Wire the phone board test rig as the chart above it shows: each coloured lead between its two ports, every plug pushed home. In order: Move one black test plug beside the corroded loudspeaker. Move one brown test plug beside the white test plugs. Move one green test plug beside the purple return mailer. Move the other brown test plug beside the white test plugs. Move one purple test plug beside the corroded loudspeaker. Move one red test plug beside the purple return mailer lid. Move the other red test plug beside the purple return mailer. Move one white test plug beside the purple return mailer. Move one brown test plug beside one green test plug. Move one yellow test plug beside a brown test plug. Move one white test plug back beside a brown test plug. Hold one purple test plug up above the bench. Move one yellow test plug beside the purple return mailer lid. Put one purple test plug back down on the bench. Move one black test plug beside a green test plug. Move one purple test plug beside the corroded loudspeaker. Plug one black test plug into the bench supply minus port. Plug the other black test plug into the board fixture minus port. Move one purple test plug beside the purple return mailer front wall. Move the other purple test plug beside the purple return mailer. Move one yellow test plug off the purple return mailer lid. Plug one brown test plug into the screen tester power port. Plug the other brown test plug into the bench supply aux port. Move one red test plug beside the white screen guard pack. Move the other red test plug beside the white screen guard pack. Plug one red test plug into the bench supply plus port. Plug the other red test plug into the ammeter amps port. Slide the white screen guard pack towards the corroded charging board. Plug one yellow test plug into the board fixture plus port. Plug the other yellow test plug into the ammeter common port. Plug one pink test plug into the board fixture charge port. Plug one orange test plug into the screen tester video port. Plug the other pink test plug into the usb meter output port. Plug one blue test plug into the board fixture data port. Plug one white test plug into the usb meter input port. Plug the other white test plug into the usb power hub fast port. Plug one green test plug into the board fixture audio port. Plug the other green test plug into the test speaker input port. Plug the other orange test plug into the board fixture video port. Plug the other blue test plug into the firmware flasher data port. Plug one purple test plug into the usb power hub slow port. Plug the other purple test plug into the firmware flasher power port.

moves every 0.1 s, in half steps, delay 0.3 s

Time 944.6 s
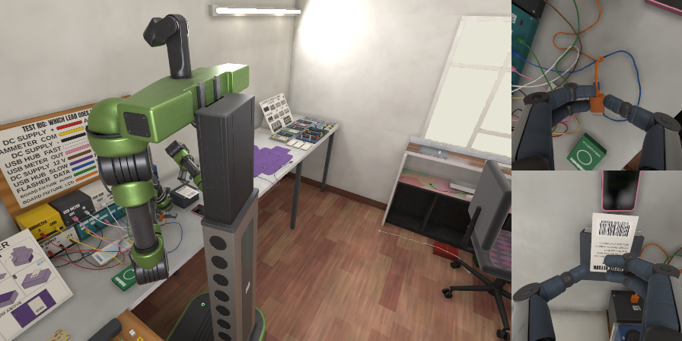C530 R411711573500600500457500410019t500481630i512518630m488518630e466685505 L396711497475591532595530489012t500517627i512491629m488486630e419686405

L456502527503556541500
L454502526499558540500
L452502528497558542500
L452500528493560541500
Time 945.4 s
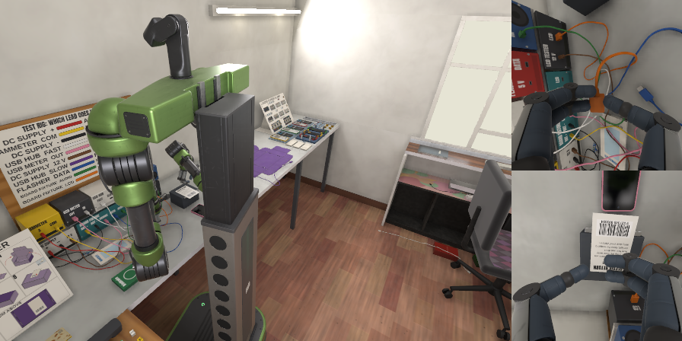C530 R411711573500600500457500410019t500481630i512518630m488518630e466685505 L381712507467575557548566442012t500517627i512491629m488486630e418686408

L452498532471560535500
L453496534468558530500
L455496535466558526500
L457496535463554521500
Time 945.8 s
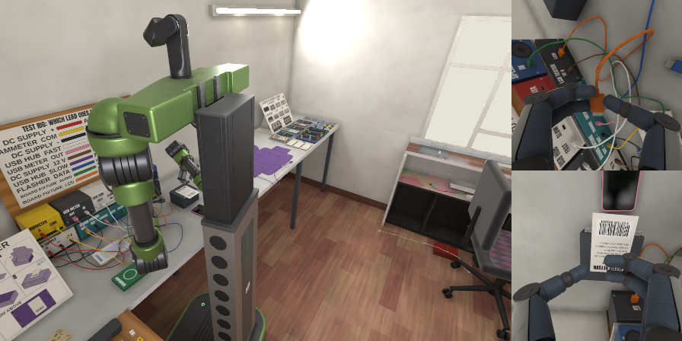C530 R411711573500600500457500410019t500481630i512518630m488518630e466685505 L372712512472575560510565425012t500517627i512491629m488486630e416686415

L459496535463552519500
L461494537462548515500
L463494538462544511500
L467496540463540505500
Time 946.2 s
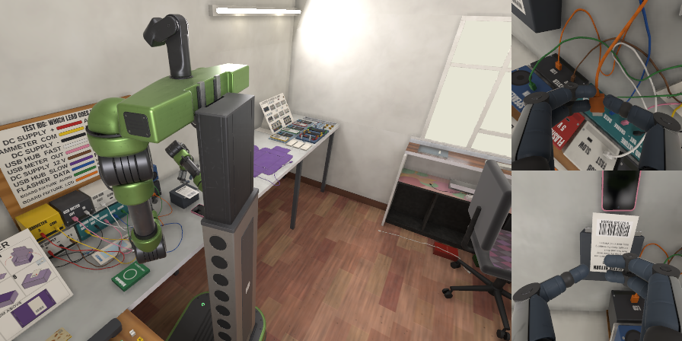C530 R411711573500600500457500410019t500481630i512518630m488518630e466685505 L366712517478580556478551417012t500517627i512491629m488486630e411684426

L469500540464534501500
L473512535464528497500
L480524530465524493500
L485544520465518489500
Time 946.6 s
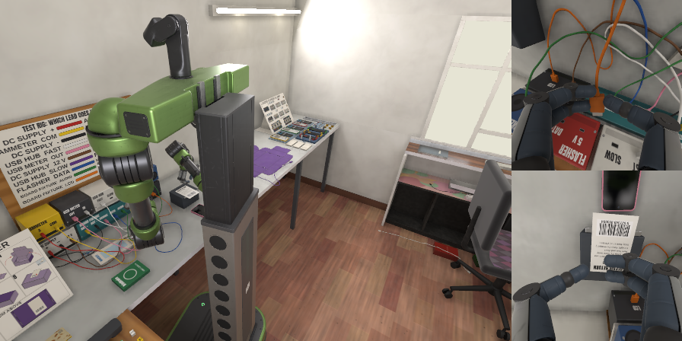C530 R411711573500600500457500410019t500481630i512518630m488518630e466685505 L358712524486590540450529418012t500517627i512491629m488486630e406681439

L488560513469514490500
L486570512475510491500
L480570514483508494500
L473562521
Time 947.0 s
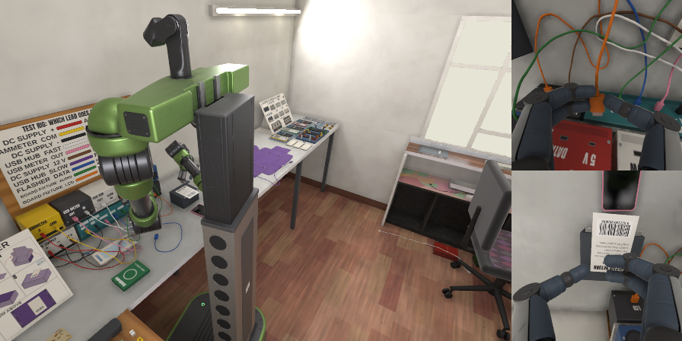C530 R411711573500600500457500410019t500481630i512518630m488518630e466685504 L355715530494597523439514422012t500517627i512491629m488486630e401675452

L465554524496502498500
L462544525
L465536524
L476522515500500500500
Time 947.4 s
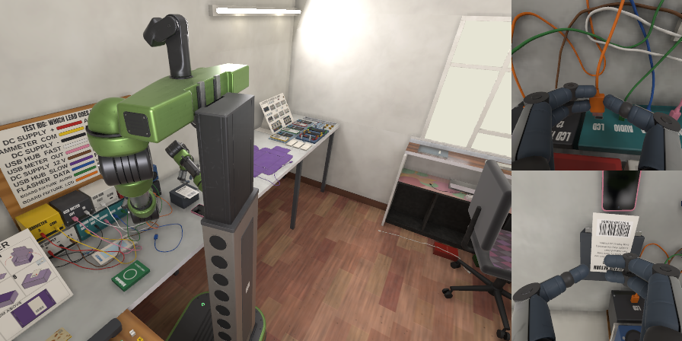C530 R411711573500600500457500410019t500481630i512518630m488518630e466685504 L352727532499599511435507424012t500517627i512491629m488486630e397669459

hold
hold
hold
hold
